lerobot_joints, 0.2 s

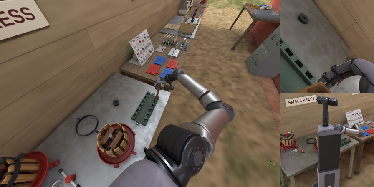R joints 136 111 43 91 -80 -58 -44, 390 -475 147, 0 0 -100, 92 38 0, 11, tips 12 27 105, 20 51 106, 6 51 105, -9 34 55. Torso joints 846. Base. Head -40 52. Camera 108 -52 712, 47 -39 -79, -64 -77 0
{"j1.pos": 135.9, "j2.pos": 111.0, "j3.pos": 43.1, "j4.pos": 90.7, "j5.pos": -80.3, "j6.pos": -58.5, "j7.pos": -43.7, "grip.pos": 14, "thumb_x.pos": 12.3, "thumb_y.pos": 27.0, "thumb_z.pos": 104.5, "index_x.pos": 20.1, "index_y.pos": 51.1, "index_z.pos": 105.6, "middle_x.pos": 5.7, "middle_y.pos": 50.9, "middle_z.pos": 105.1, "ring_x.pos": -8.8, "ring_y.pos": 33.8, "ring_z.pos": 55.4, "t1.pos": 846.3, "forward.pos": 0.0, "left.pos": 0.0, "turn_left.pos": 0.0, "pan.pos": -39.9, "tilt.pos": 52.1}

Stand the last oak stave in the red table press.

{"j1.pos": 135.9, "j2.pos": 110.8, "j3.pos": 42.6, "j4.pos": 90.5, "j5.pos": -80.2, "j6.pos": -58.0, "j7.pos": -43.9, "grip.pos": 0, "thumb_x.pos": 12.3, "thumb_y.pos": 31.9, "thumb_z.pos": 104.5, "index_x.pos": 20.1, "index_y.pos": 45.1, "index_z.pos": 105.6, "middle_x.pos": 5.7, "middle_y.pos": 46.0, "middle_z.pos": 105.1, "ring_x.pos": -8.8, "ring_y.pos": 33.8, "ring_z.pos": 55.5, "t1.pos": 846.4, "forward.pos": 0.0, "left.pos": 0.0, "turn_left.pos": 0.0, "pan.pos": -39.9, "tilt.pos": 52.1}
